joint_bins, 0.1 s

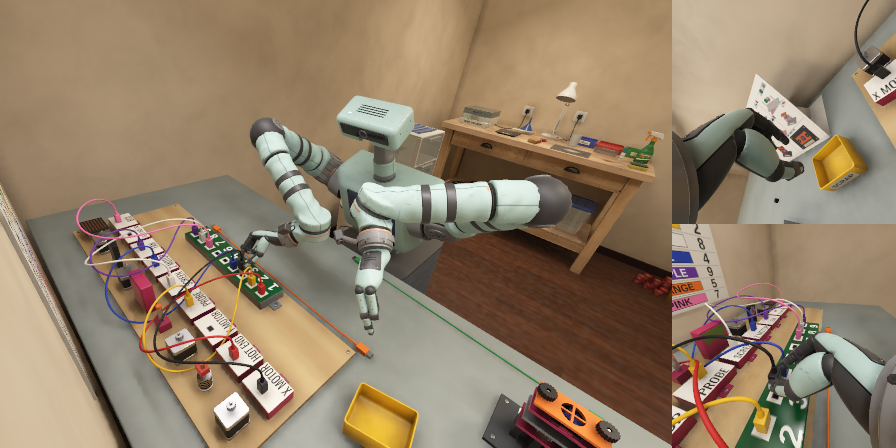R joints 142 33 -110 105 -144 127 -24, 582 -73 75, 72 -4 -69, -4 -100 1, 5, tips 13 26 104, 14 49 105, 6 38 52. L joints 159 76 -122 116 -146 111 -132, 577 300 179, 9 42 -90, -87 -41 -27, 18, tips 12 -18 105, 13 -61 106, 5 -37 62. Torso joints 87. Base. Camera 904 458 565, -67 -54 -51, -67 73 12

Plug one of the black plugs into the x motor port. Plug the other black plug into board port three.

130 127 125 128 133 123 132 0 128 128 128 128 128 128 128 128 128 129 128 128 128 128 128 127 57 128 128 128 128 128 128 128 128 128 127 128 128 128
